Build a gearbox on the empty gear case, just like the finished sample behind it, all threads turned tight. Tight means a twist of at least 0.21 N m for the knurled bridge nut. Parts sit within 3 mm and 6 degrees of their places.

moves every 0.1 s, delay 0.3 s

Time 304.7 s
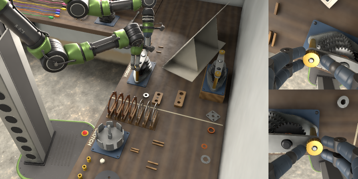C546 R499728510500600497495497400024t500479645i512521647m488520647e418668460 L514728548498600503513503401024t500520645i512479647m488478647e426672557

R499501498501430501500t500499500 L499502500501431499500t500501500
R500502499500434501500 L498503500500435499500t500501500
R499502499500453501500i500500499 L499502500500453498500i500499500m500500499
R498500499500475501500
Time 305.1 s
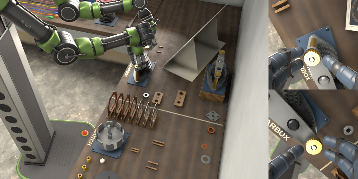C546 R499728510503600498569497427030t500476645i512524647m488523647e430661465 L514728549496600501581504441029t500523645i512477647m488477647e415675555

hold
hold
hold
Lt500501500
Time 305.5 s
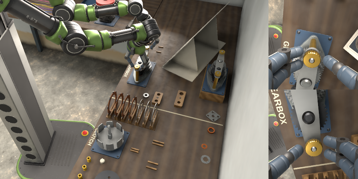C546 R499729510502600499592498461031t500476646i512524646m488524647e436656469 L514729549497600500598502478030t500524645i512476647m488477646e411676554

Rt500505500i500496500m500494500 Lt500496500i500505500m500504500
R500500500500501500500 L498500499
Rt500505500i500496500 L498500499500501500500i500505500m500504500
R499499499500502500500t500501500i500496500m500494500 L498499499500502500500t500496500i500505500m500504500
R499499499i500496501m500499500 Lt500501500i500505500m500504500
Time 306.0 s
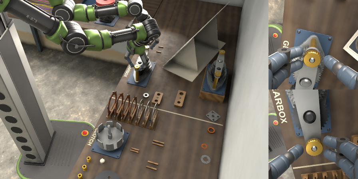C546 R499729509502600499592498461026t500478646i512522646m488521647e436656469 L514729549497600500598502479027t500523645i512478647m488478646e411676554

R499499499500502499500i500496500 L499499499500502500500i500500499m500504500
R499499499500502500500t500505498i500499499m500496498 L499499499500502500500t500497499i500502499m500501500
R499500499500502500500t500510497i500496498m500492498 L500499499500502500500t500491498i500506498m500504499
R499499500500511500500t500511496i500494497m500492497 L500499499500511500500t500488496i500510497m500508497
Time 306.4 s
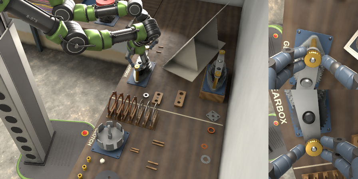C546 R499729510502600499591498460022t500479646i512519647m488518647e436656469 L513729549497600500597503477022t500521645i512482647m488482647e411676554

R499499500500527499500i500494498 L500499499500527500500t500491497i500508497m500507497
R499498501500542499500 L500499498500542500500i500509497
R499498501501551500500i500494498m500492497 L499498498500550500500m500507497
R499498501501554500500t500510497 L499498498500553499500t500491497
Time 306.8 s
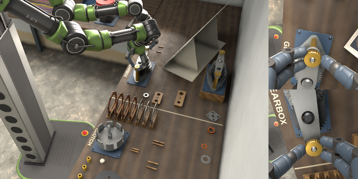C546 R499729510502600498590497456020t500481645i512518646m488517647e435657468 L513729549497600500596503473020t500519645i512482647m488482647e411676554

R499498501501554500500i500493498 L499498498499554499500
R500498501501554500500m500491497 L499498498499555499500i500509497m500507498
R500498501501554499500t500511496 L499498498499555500500
R500499500501554499500i500492497 L499498498499554500500t500490497i500511497m500509498
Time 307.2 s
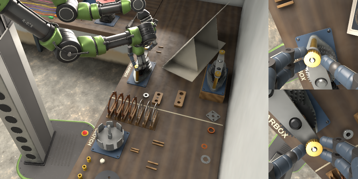C546 R499729510501600497548497412019t500481645i512518646m488517647e426664463 L513729549498600502564503423019t500519645i512482646m488483646e418674556

R500499500500554499500m500490497 L499499498499554500500t500489496i500512496m500510497
R500499499501545499500t500511496i500491497m500489496 L499499498499545500500
R499499500501528499500 L499499498500528500500m500511496
Ri500490497 L499499498500513500500
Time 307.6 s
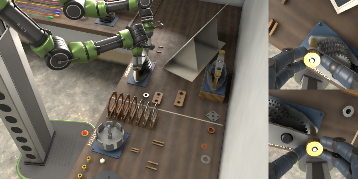C546 R499729510499600497487497401019t500482645i512519646m488517647e417669460 L513729548499600502506502400019t500518645i512482647m488482647e427671557

hold
hold
hold
R499498499500499500500t500508497i500492497m500491497 L500498498500499500500t500492497i500510497m500508497
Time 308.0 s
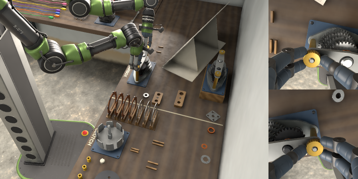C546 R499729510499600498456498410019t500482645i512519646m488517647e413671459 L513729548500600502474502404019t500518645i512482647m488482647e431669557

R499498499500495500500t500503499i500497499m500497499 L500498498501495500500t500497499i500503499m500503499
R498496499500476501500t500499500i500501500m500501500 L500496498501476500500t500501500i500499500m500499500
R498495500500455501500t500498500i500502500m500502500 L501495498501455500500t500502500i500498500m500498500
R498494499500439500500t500497500i500503500m500503500 L501495499501439500500t500503500i500497500m500498500
